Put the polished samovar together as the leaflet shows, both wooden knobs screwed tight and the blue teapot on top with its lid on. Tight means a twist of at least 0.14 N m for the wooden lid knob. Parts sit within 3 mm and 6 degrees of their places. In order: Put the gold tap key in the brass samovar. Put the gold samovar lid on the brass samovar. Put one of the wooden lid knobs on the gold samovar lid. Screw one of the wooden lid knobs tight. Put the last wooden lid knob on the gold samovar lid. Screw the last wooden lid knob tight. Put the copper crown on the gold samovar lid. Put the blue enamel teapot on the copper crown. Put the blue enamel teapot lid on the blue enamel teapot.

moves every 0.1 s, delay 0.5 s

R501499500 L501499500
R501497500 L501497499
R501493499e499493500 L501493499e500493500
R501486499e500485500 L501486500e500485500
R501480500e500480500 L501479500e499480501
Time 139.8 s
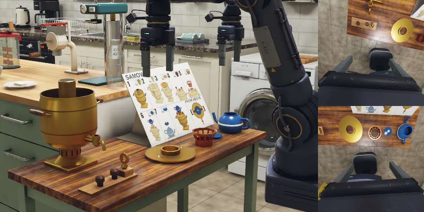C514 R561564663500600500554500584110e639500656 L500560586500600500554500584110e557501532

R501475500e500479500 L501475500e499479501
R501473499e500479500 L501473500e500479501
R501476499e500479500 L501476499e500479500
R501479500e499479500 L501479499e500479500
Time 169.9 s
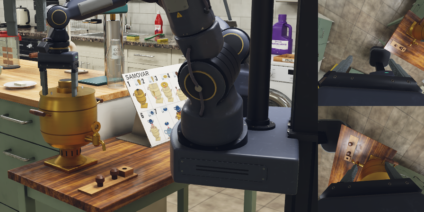C514 R427581598499600501402499518082e494497630 L428525513500600500527500596110e499466480

R539543506499501500500
R538541508e494512504
R533538509
R525531507
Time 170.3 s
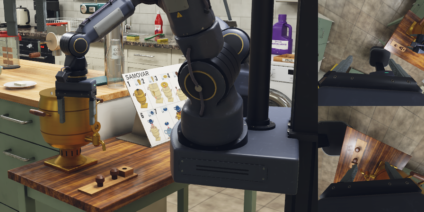C514 R441601591499600500402499520082e493498630 L428525514500600500527500596110e499466480

R518524506
R510512503
R504503501
hold
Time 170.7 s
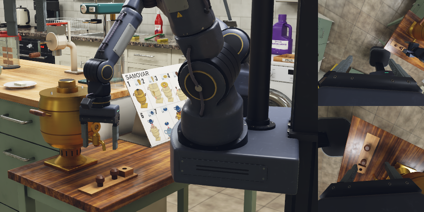C514 R458620593499600500402499521082e492501631 L428525514500600500527500596110e499466480

hold
R500510500500501499462
R500520500
R501521500
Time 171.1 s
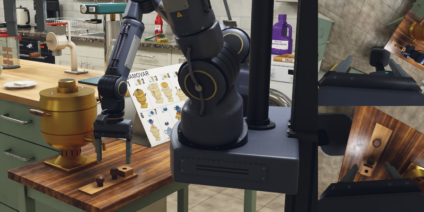C514 R466630595499600500402500521082e489505630 L428525514500600500527500596110e499466480

R501516501
R501509500
hold
hold
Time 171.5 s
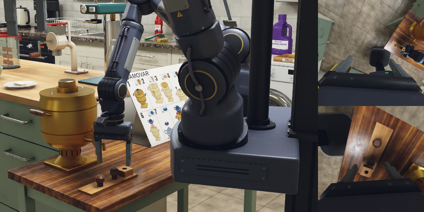C514 R466633595500600500402501522082e488506630 L428525514500600500527500596110e499466480

hold
hold
hold
R501499500501500500460
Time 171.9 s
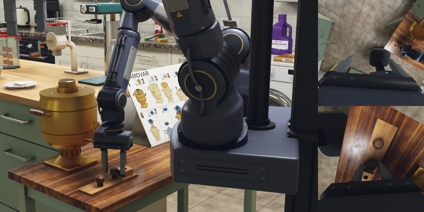C514 R465639595500600500402501522044e484511628 L428525514500600500527500596110e499466480

R501499500501500500460
R501499500500500500460
R501500500500500500460
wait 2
R500492500
R500479499499499500500
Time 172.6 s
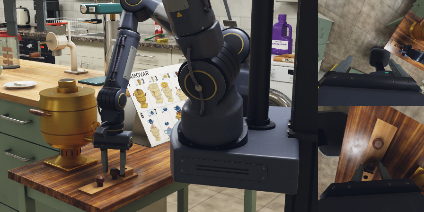C514 R465639595500600501402500522041e484511627 L428525514500600500527500596110e499466480

R493468492499494500500
R481463482500488500500
R468461474501481500500
R462463471500476500500
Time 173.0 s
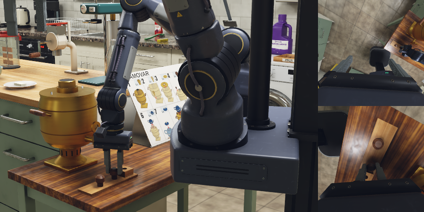C514 R465639595501600501402500522027e484511627 L428525514500600500527500596110e499466480

R458463473500473500500
R457463477500470500500e492509494
R456461484500468501500
R456458492500467501500
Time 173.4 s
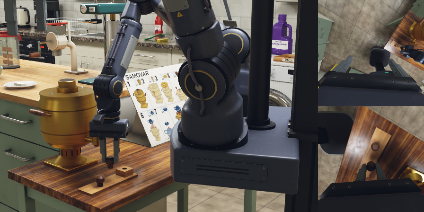C514 R461627592500600500401500513027e488505629 L429525514500600500527500596110e499466480

R459457502500467500500
R461455513500466500500
R467457524500466501500
R473458535500467501500
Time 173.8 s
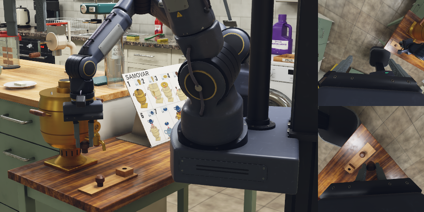C514 R443611580501600501404501473027e486506626 L428525514500600500527500596110e499466480

R480461544500470500500
R487464550500472500500
R493471551500476501500
R497476551500480501500e509501518
